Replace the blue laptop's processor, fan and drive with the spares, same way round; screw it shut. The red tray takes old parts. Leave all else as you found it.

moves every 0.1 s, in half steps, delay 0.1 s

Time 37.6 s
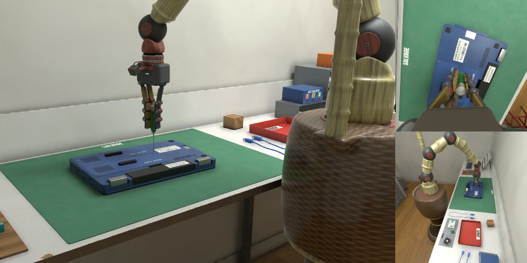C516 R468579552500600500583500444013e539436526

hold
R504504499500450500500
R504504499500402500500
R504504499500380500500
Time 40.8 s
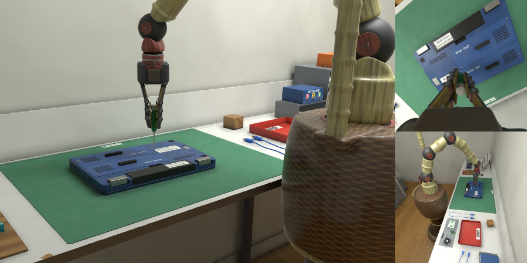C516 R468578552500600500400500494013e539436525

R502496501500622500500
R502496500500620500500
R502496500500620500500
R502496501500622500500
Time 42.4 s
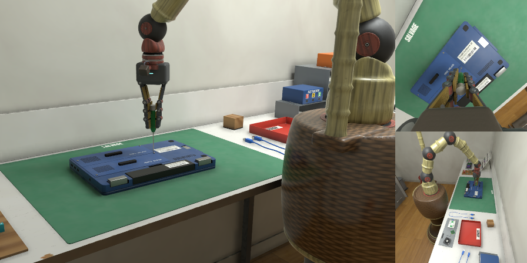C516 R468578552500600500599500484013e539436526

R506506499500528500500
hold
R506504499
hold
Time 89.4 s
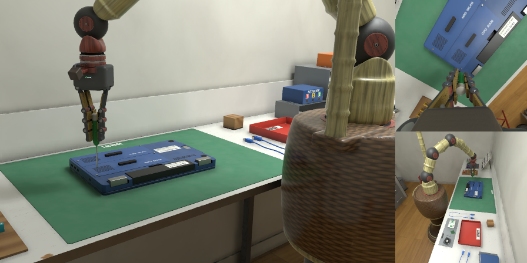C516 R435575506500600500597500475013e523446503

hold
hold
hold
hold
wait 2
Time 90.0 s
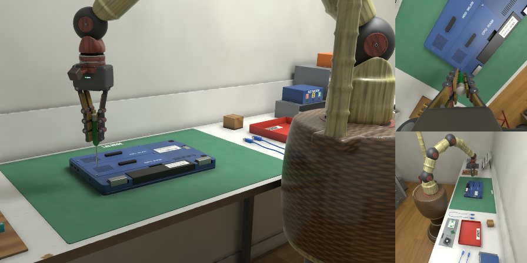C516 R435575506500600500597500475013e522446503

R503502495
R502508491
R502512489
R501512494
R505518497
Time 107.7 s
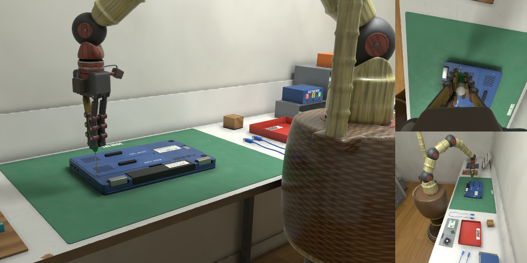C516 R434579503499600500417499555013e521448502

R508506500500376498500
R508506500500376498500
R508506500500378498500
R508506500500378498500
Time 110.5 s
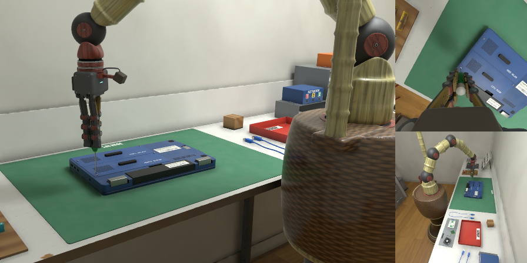C516 R435579504500600500525500597013e521448502

hold
hold
R504506499500456500500
R503506497500410500500
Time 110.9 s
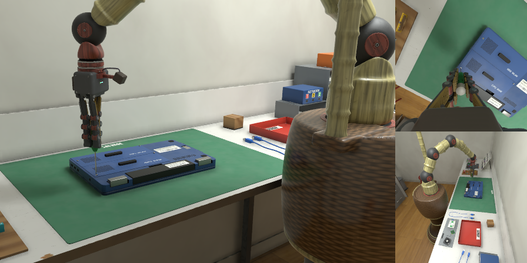C516 R435579504500600500523500597013e521449502

R503506497500388500500
R505506497500386500500
R506506499498386500500
R506506499498386500500
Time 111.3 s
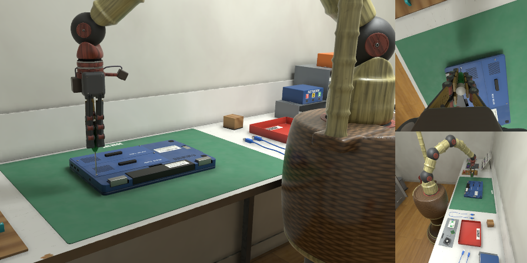C516 R434579504500600500449500586013e520449502

R506506499498386500500
R508506498500386500500
R508506498500386500500
R508506498500386500500
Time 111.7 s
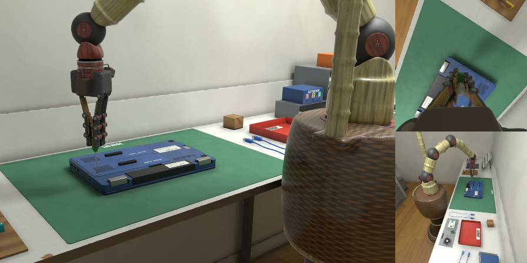C516 R435579503500600500403500523013e520449502

R508506500500386500500
R508506500500386500500
R508506500500386500500
R506506501500386500500
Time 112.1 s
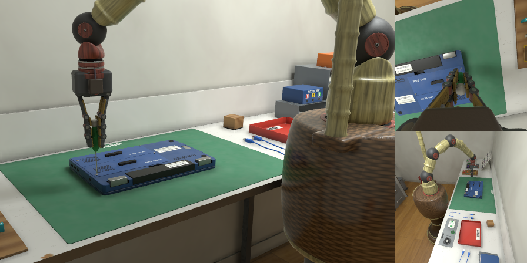C516 R435579503500600500415500447013e521448502

R506506501500386500500
R506506501500392500500
R506506501500430500500
hold
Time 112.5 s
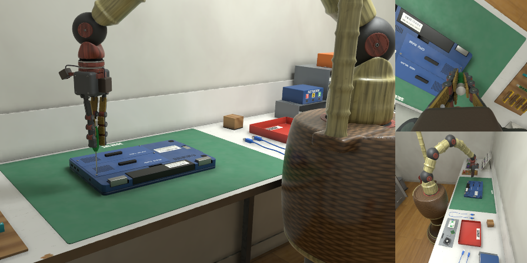C516 R435579503500600500475500403013e521448502

R506506501500494500500
hold
hold
R504498501
R504494499502506500500
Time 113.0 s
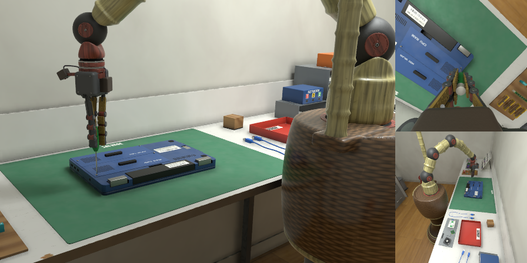C516 R435579504500600499480499402013e521448502

R502492500502546500500
R504492499500590500500
R504492499500614500500
R504494499500620500500
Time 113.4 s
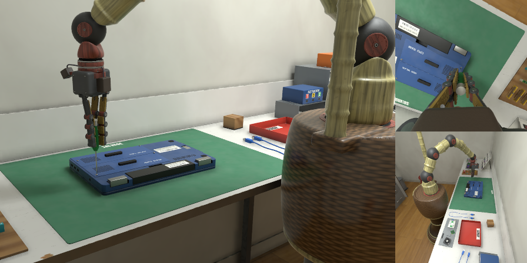C516 R435578504500600500450500413013e521448502

R501496498502622500500
R500498498502622500500
R500498500502620500500
R502496500500620502500
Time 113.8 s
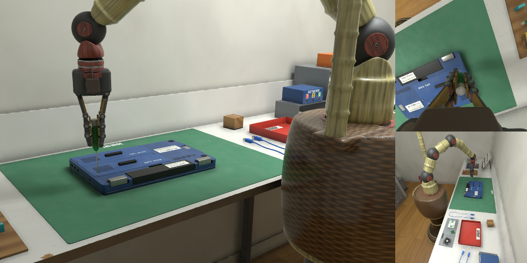C516 R435578503500600500402500482013e521448502

R502496500500620502500
R502496500500620500500
R502496501500620500500
R502496501500622500500
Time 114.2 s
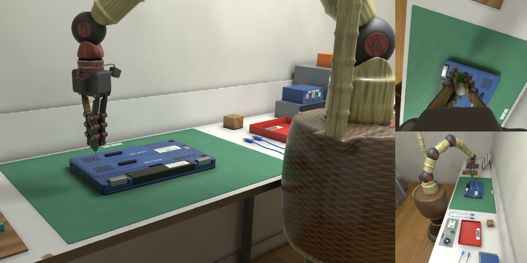C516 R435578503500600500422500563013e521448502

R502496501500622500500
R502496501500620500500
R502496501502620500500
R504496501502622500500
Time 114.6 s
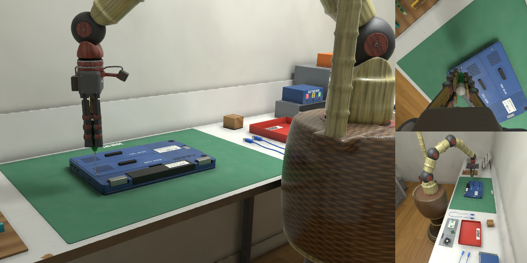C516 R434578504500600500498500600013e521448502

R504496499500622500500
R504496501500620502500
R504496501500620502500
R504496501500620500500
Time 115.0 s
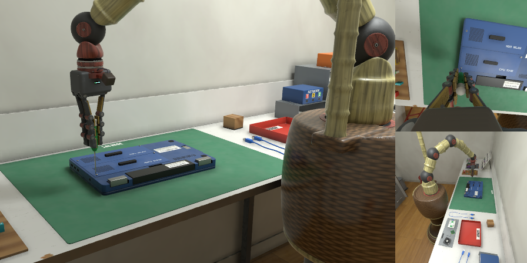C516 R434578504500600500575500566013e521448502

R504496499500622500500
R504496499500614500500
R506502499500572500500
R506506501500528500500
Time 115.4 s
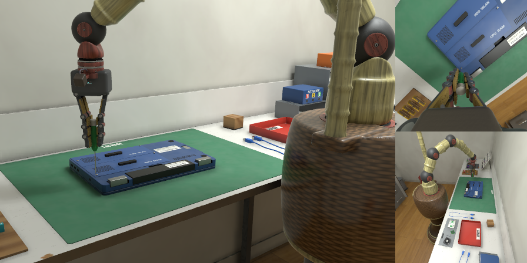C516 R435578504500600500600500496013e521448502

R506506501
hold
hold
R504506501502450500500
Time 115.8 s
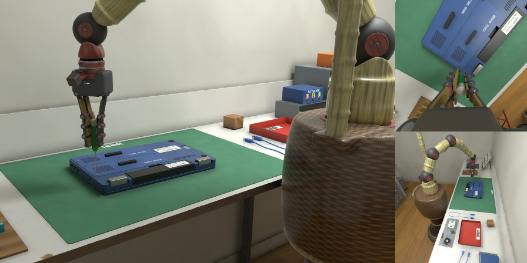C516 R435579504500600499597500474013e521448503

R504506501502402500500
R504506499500380500500
R504506499500378500500
R504506499500376500500
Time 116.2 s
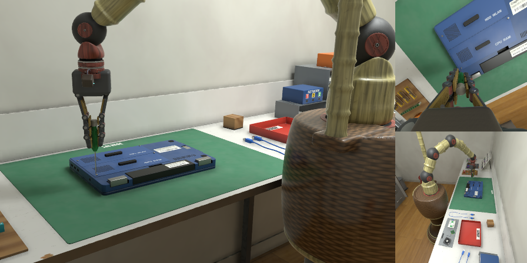C516 R435579504500600500596500527013e521449502

R504506499500376500500
R503506497500376500500
R503506497498376500500
R505506497498376499500
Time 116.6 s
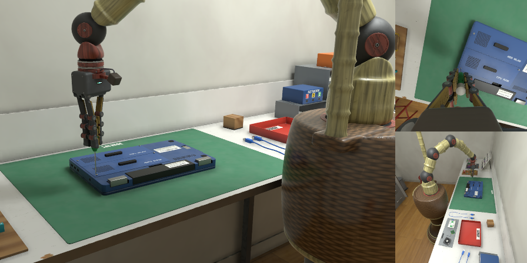C516 R434579504500600501551500586013e521449502

R505506497498378499500
R507506496500378500500
R509506496500376500500
R509506496498376499500
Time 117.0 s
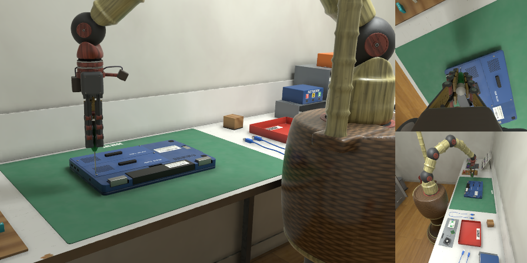C516 R434579504499600501458499591013e521449502

R508506498499376496500
R506506499500376498500
R508506498500376498500
R510506500500378500500
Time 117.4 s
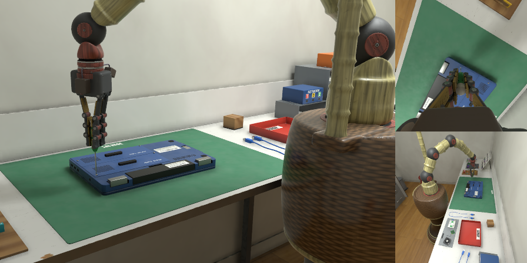C516 R434579503500600500403500526013e521448502

R508506500500376500500
R509506502500376498500
R507506503501376498500
R507506503502376500500
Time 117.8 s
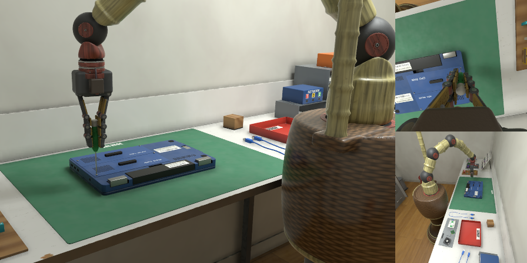C516 R435579503499600499418499443013e521448502

R509506502502384500500
R507506503502424500500
hold
hold
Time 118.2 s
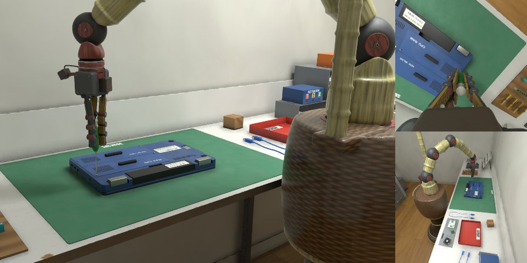C516 R435579503500600499478499403013e521448502

hold
hold
R504498501
R504492501502506500500
R504492501502546500500
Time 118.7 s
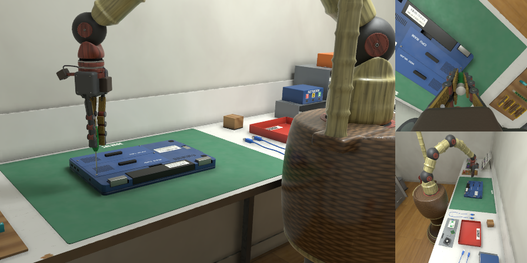C516 R435579504500600500479500402013e521448502

R504492499500590500500
R503494497500614502500
R501494498500620502500
R501496498502622500500
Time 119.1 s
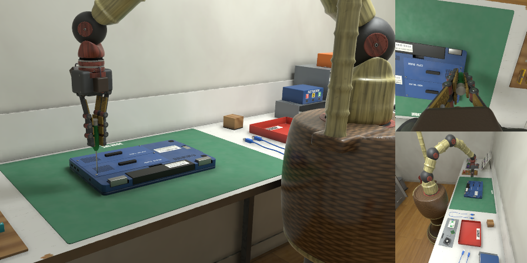C516 R435578504500600500433500426013e521448502

R502496500500622500500
R500496500500620500500
R500496500500620500500
R502496500502620500500
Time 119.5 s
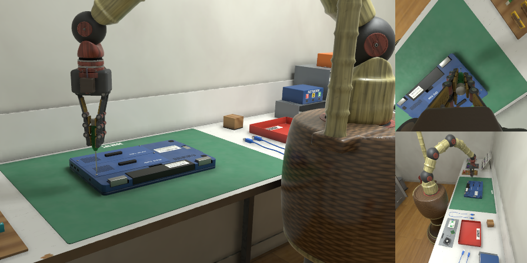C516 R435578503500600500401500514013e521448502

R502496500502620500500
R502496501500622500500
R502496501500622500500
R502496501500620502500
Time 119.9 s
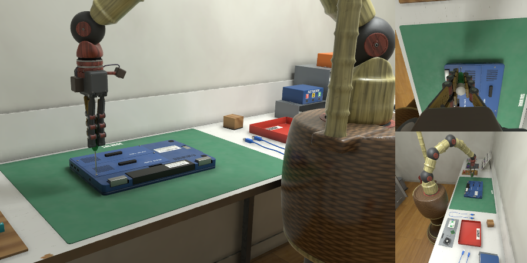C516 R434578504500600500447500585013e521448502

R502496501500620502500
R504496501500620500500
R504496501500622500500
R502496501502622500500
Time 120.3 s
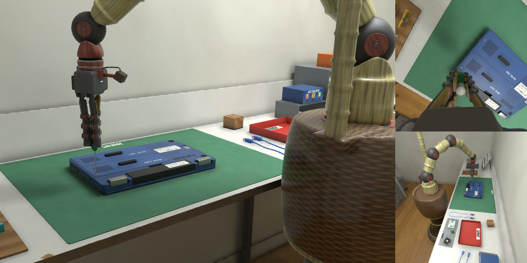C516 R434578504500600500530500595013e521448502

R504498501500620500500
R504496499500620500500
R504496501500620500500
R504496501502622500500
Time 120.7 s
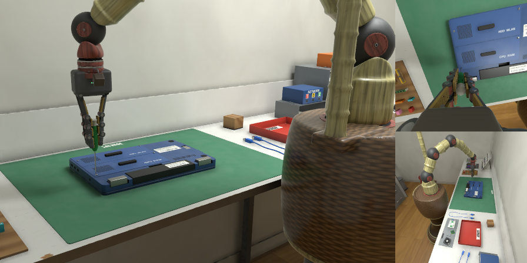C516 R434578504500600500592500538013e521448503

R504498499502614500500
R506502499500572502500
R506506499500528502500
hold
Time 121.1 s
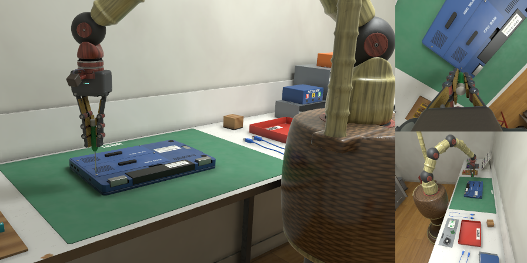C516 R435579504500600500597500475013e521448502

hold
hold
R504506501500452498500
R504506501500402500500
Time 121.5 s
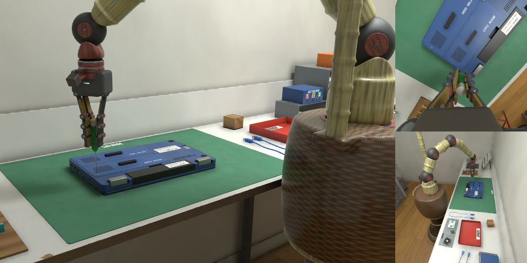C516 R435579504500600500597500477013e521448502

R504506499500378500500
R504506499500378500500
R503506497500378500500
R503506497498376500500
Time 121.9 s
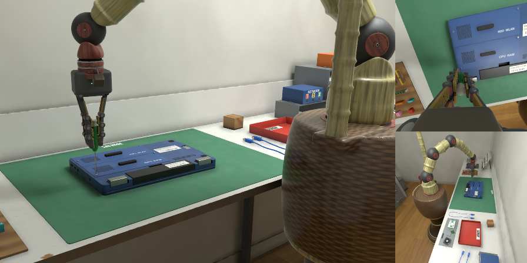C516 R434579504500600501583500556013e520449502

R505506497498376500500
R505506497498376499500
R508500498500378498500
R510498498500378498500
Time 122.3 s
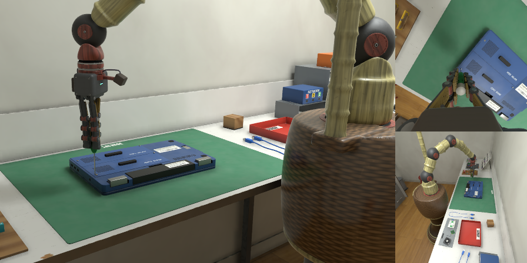C516 R434580504499600500521500598013e521449502

R510498498500376498500
R510498498499376496500
R510498498501378496500
R510498498501378496500
